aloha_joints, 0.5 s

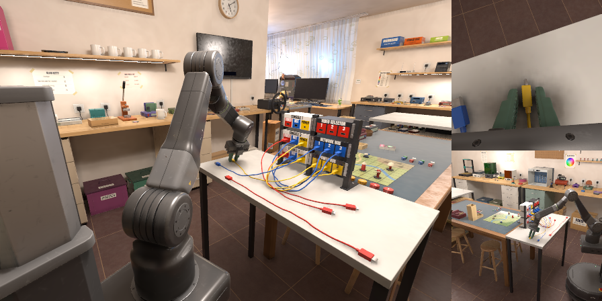R joints -17 48 68 28 44 -57, 688 213 17, 27 42 -86, 84 -54 0, 23. Torso joints 330. Base. Camera -196 -368 399, 78 55 -30, 58 -82 0
[-0.304, 0.832, 1.180, 0.483, 0.771, -0.987, 0.21, 0.330, 0.000, 0.000, 0.000]

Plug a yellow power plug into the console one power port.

[-0.300, 0.794, 1.193, 0.449, 0.773, -0.909, 0.00, 0.330, 0.000, 0.000, 0.000]
